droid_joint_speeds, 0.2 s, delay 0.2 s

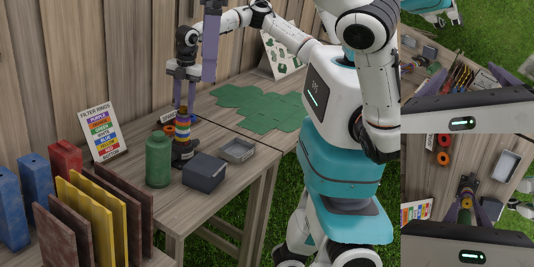R joints 119 47 -123 91 -71 79 155, 500 -294 214, 0 0 -100, -88 47 0, 41. L joints 154 17 -138 51 -33 115 -160, 448 240 573, 0 0 -100, 0 100 0, 128. Torso joints 401. Base. Camera 477 962 822, -3 -87 -49, -100 0 6

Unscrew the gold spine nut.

[-0.15, 0.08, 0.23, 0.01, -0.12, 0.12, -2.08, 0.84, 0.00, 0.00, 0.00, 0.00, 0.00, 0.00, 0.00, 0.00, 0.000, 0.000, 0.000, 0.00]
